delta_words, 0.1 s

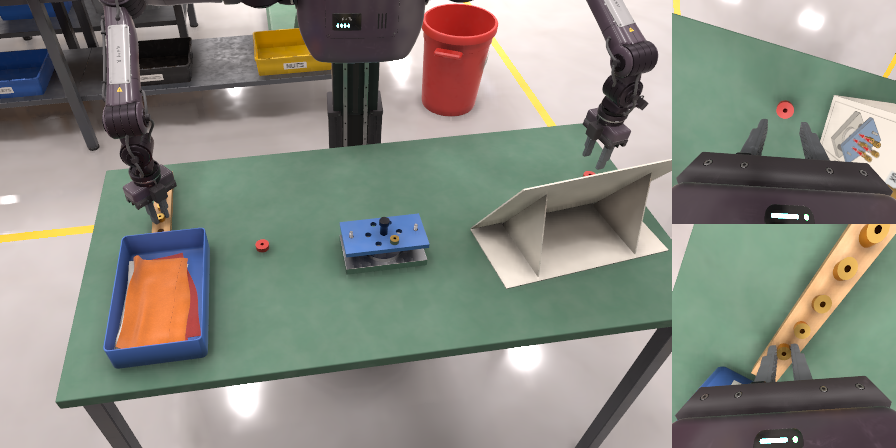R -450 977 990, 0 100 0, 67 0 75, 19. L 657 936 1145, 0 100 0, 31 0 -95, 46. Base. Camera 1872, -1 72 70, 100 1 0

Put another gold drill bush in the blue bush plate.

R up 8 tipaway 0 close 19 L right 0 B500500500
